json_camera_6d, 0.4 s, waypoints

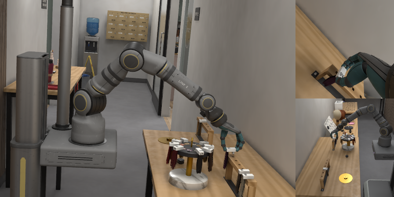R 319 190 1514, 1 98 20, 100 -3 7, 31, tips 12 17 104, 18 60 105, 4 61 105. Base. Camera 594, 8 -98 -19
{"arm": {"position": [0.319, 0.190, 1.514], "rotation": [-0.075, -0.196, 0.978, 0.997, -0.027, 0.071], "gripper": 0.031, "thumb": [0.012, 0.017, 0.104], "index": [0.018, 0.060, 0.105], "middle": [0.004, 0.061, 0.105]}, "base": [0.000, 0.000, 0.000]}

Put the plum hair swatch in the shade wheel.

{"arm": {"position": [0.297, 0.106, 1.467], "rotation": [-0.334, -0.205, 0.920, 0.943, -0.066, 0.327], "gripper": 0.017, "thumb": [0.013, 0.031, 0.102], "index": [0.017, 0.051, 0.103], "middle": [0.003, 0.055, 0.104]}, "base": [0.000, 0.000, 0.000]}
